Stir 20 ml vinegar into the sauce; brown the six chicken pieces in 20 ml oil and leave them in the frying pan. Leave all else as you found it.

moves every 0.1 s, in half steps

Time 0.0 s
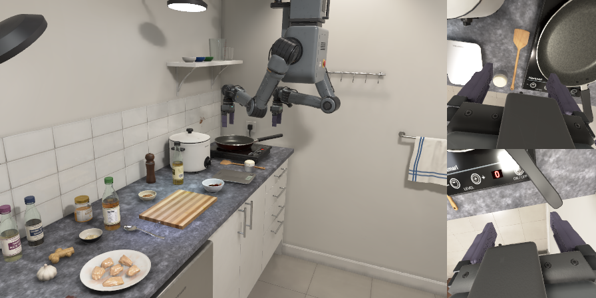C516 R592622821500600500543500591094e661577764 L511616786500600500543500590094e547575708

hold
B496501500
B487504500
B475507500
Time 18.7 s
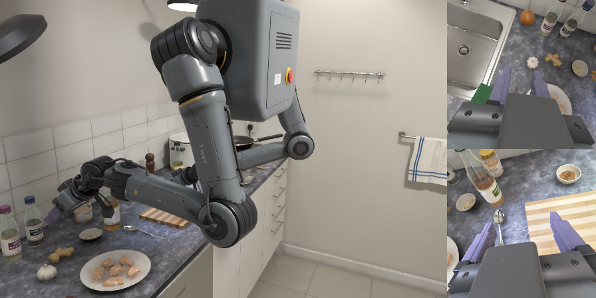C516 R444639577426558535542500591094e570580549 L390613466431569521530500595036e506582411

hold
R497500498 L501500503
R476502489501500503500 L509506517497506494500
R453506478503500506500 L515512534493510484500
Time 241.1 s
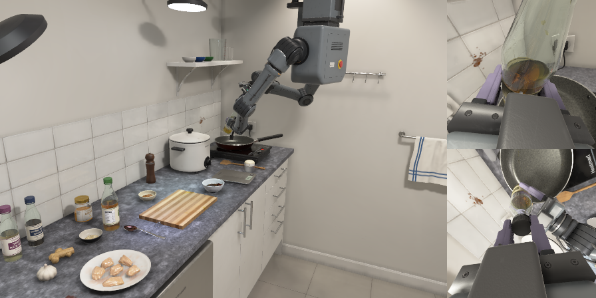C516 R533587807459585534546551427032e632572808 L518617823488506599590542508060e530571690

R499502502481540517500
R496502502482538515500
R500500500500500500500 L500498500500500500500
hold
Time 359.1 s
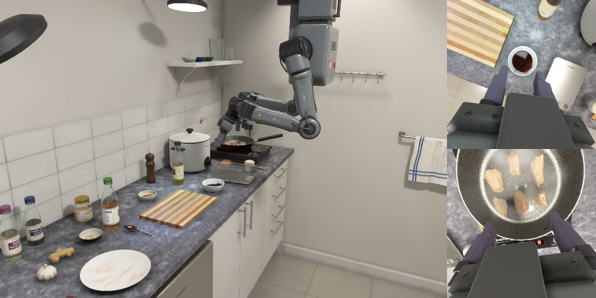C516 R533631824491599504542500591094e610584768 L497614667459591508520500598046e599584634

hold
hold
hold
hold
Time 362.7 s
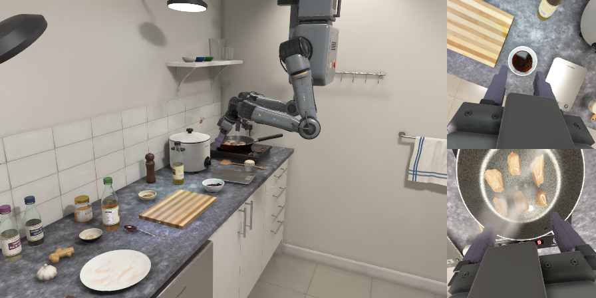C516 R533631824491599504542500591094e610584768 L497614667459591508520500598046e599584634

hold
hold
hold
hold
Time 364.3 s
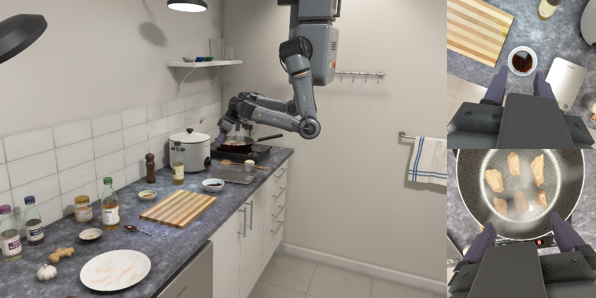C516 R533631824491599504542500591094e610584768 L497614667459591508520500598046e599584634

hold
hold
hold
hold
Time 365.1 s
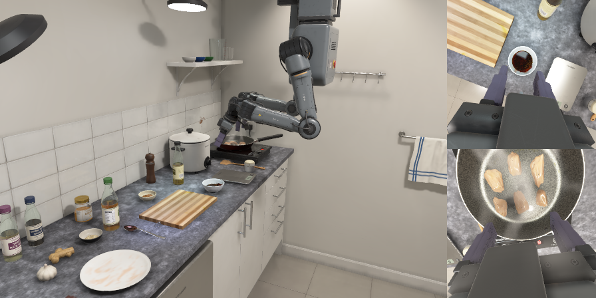C516 R533631824491599504542500591094e610584768 L497614667459591508520500598046e599584634

hold
hold
hold
hold
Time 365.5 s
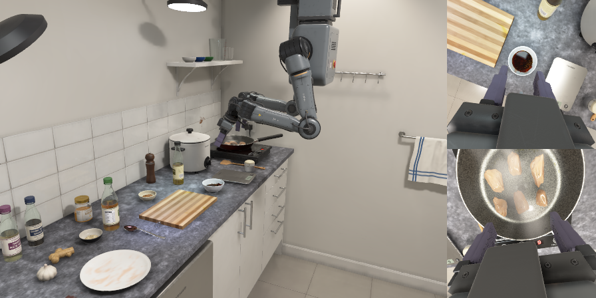C516 R533631824491599504542500591094e610584768 L497614667459591508520500598046e599584634

hold
hold
hold
hold
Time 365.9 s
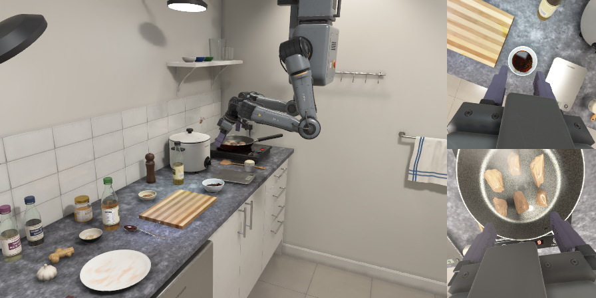C516 R533631824491599504542500591094e610584768 L497614667459591508520500598046e599584634

hold
hold
hold
hold
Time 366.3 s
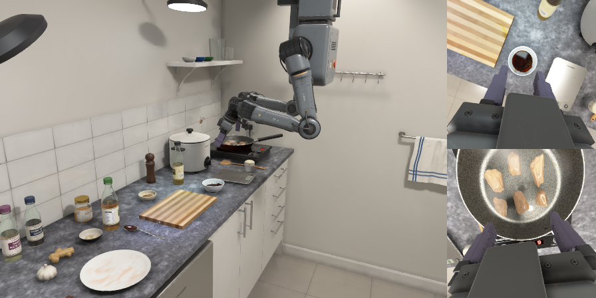C516 R533631824491599504542500591094e610584768 L497614667459591508520500598046e599584634

hold
hold
hold
hold
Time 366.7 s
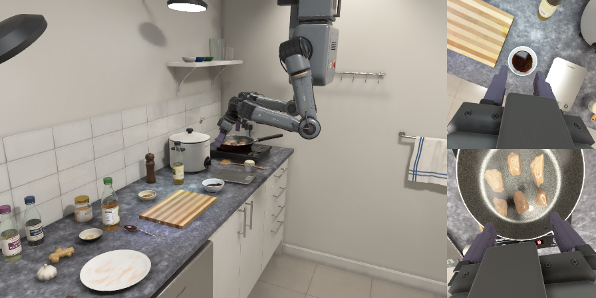C516 R533631824491599504542500591094e610584768 L497614667459591508520500598046e599584634

hold
hold
hold
hold
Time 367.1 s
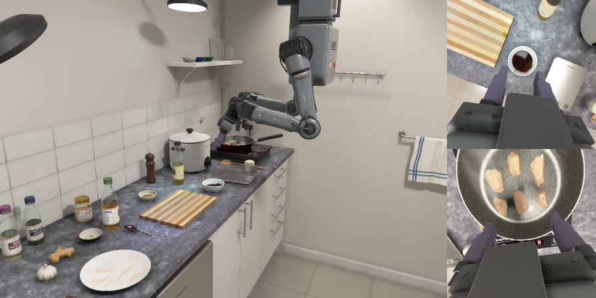C516 R533631824491599504542500591094e610584768 L497614667459591508520500598046e599584634

hold
hold
hold
hold
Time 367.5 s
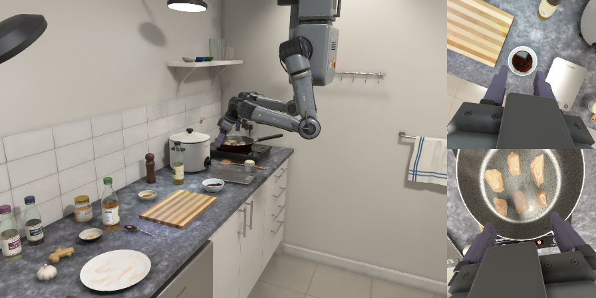C516 R533631824491599504542500591094e610584768 L497614667459591508520500598046e599584634

hold
hold
hold
hold
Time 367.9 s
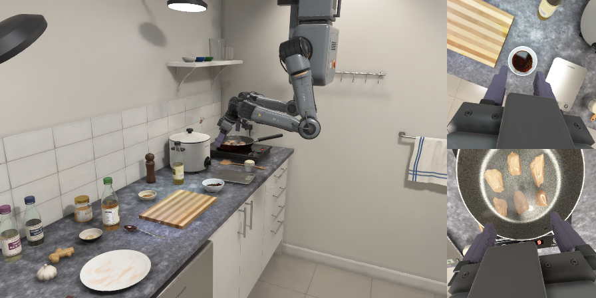C516 R533631824491599504542500591094e610584768 L497614667459591508520500598046e599584634

hold
hold
hold
hold
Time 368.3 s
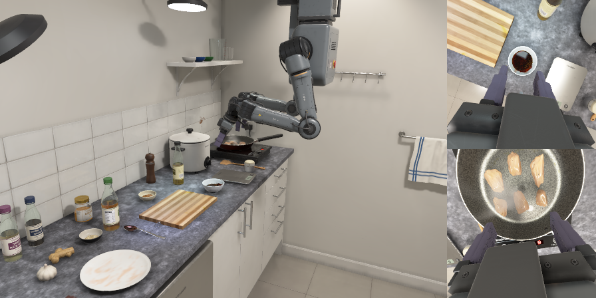C516 R533631824491599504542500591094e610584768 L497614667459591508520500598046e599584634

hold
hold
hold
hold
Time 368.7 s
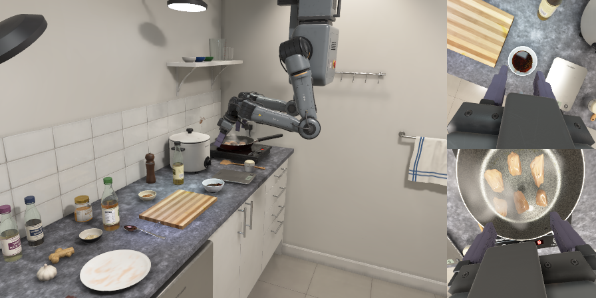C516 R533631824491599504542500591094e610584768 L497614667459591508520500598046e599584634

hold
hold
hold
hold
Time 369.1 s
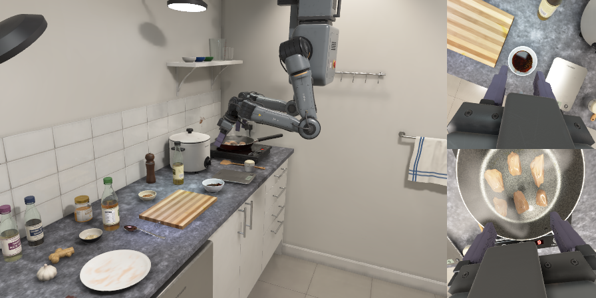C516 R533631824491599504542500591094e610584768 L497614667459591508520500598046e599584634

hold
hold
hold
hold
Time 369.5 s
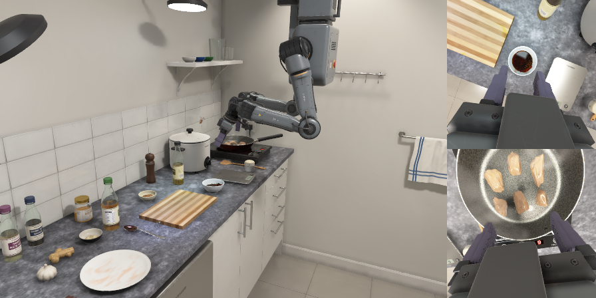C516 R533631824491599504542500591094e610584768 L497614667459591508520500598046e599584634

hold
hold
hold
hold
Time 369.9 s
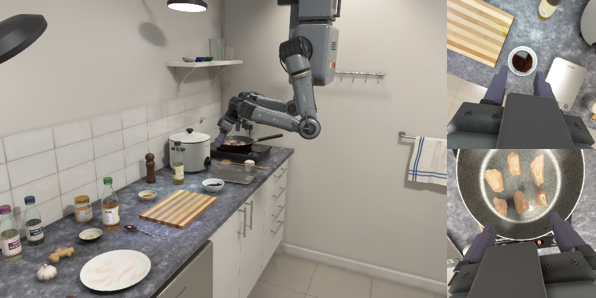C516 R533631824491599504542500591094e610584768 L497614667459591508520500598046e599584634

hold
hold
hold
hold
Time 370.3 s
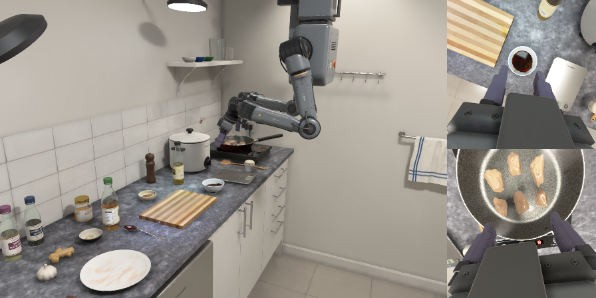C516 R533631824491599504542500591094e610584768 L497614667459591508520500598046e599584634

hold
hold
hold
hold
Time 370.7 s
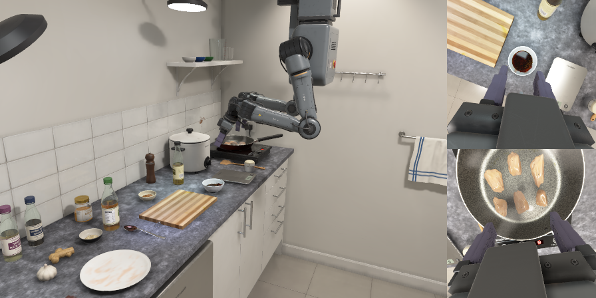C516 R533631824491599504542500591094e610584768 L497614667459591508520500598046e599584634

hold
hold
hold
hold
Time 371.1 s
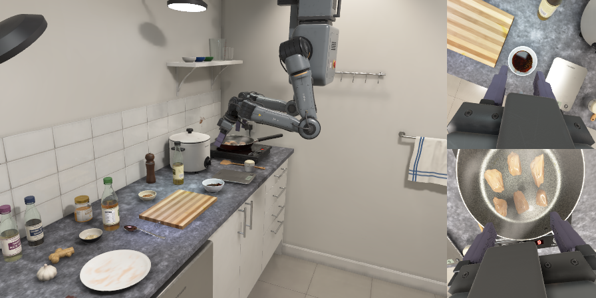C516 R533631824491599504542500591094e610584768 L497614667459591508520500598046e599584634

hold
hold
hold
hold
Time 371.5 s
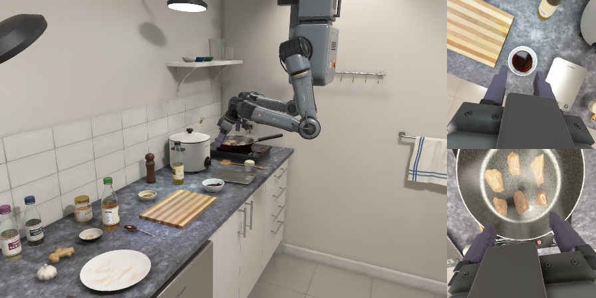C516 R533631824491599504542500591094e610584768 L497614667459591508520500598046e599584634

hold
hold
hold
hold
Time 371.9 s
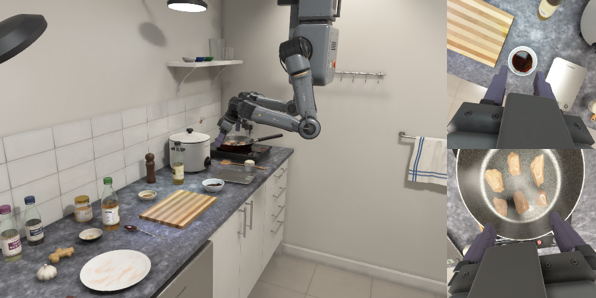C516 R533631824491599504542500591094e610584768 L497614667459591508520500598046e599584634

hold
hold
hold
hold
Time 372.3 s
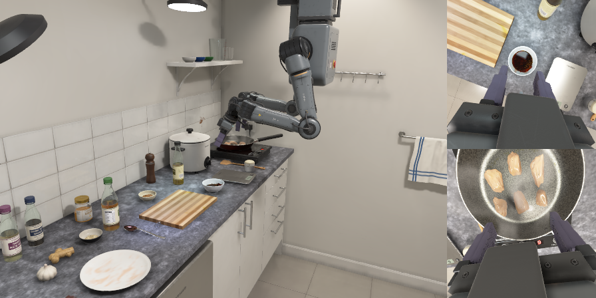C516 R533631824491599504542500591094e610584768 L497614667459591508520500598046e599584634

hold
hold
hold
hold
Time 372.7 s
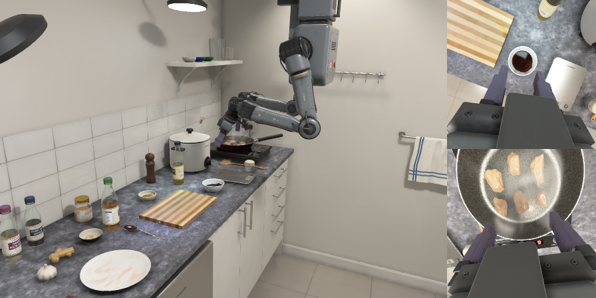C516 R533631824491599504542500591094e610584768 L497614667459591508520500598046e599584634

hold
hold
hold
hold
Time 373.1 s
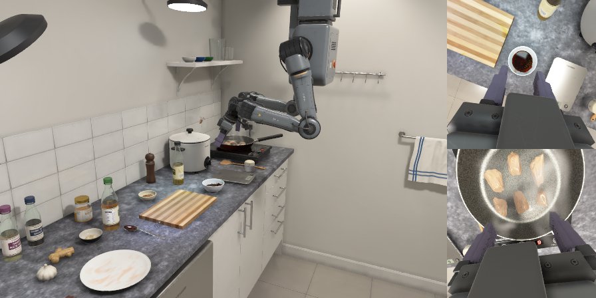C516 R533631824491599504542500591094e610584768 L497614667459591508520500598046e599584634

hold
hold
hold
hold
